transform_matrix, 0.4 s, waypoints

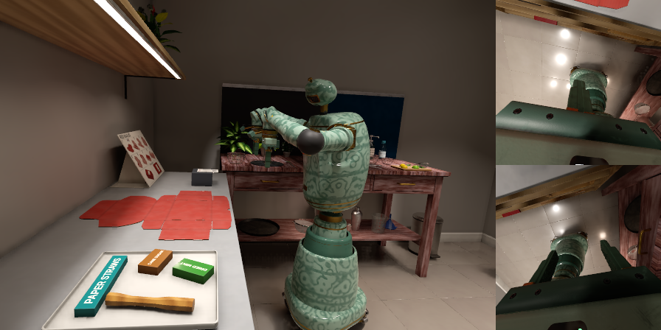R 406 -211 177, 1 1 -100, 0 -100 -1, 80. L 403 208 177, 1 0 -100, 0 -100 0, 0. Base. Camera 612 1423 384, -10 -98 -17, -99 9 5
right matrix: 1.000 0.002 0.012 0.406 0.002 -1.000 0.013 -0.211 0.012 -0.013 -1.000 0.177; gripper: 0.080
left matrix: 1.000 -0.004 0.008 0.403 -0.004 -1.000 0.003 0.208 0.008 -0.003 -1.000 0.177; gripper: 0.000
base: 0.000 0.000 0.000

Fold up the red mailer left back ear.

right matrix: 1.000 0.002 0.010 0.406 0.002 -1.000 0.013 -0.210 0.010 -0.013 -1.000 0.177
left matrix: 1.000 -0.005 0.007 0.403 -0.005 -1.000 0.003 0.209 0.007 -0.003 -1.000 0.176
base: 0.014 0.018 0.002
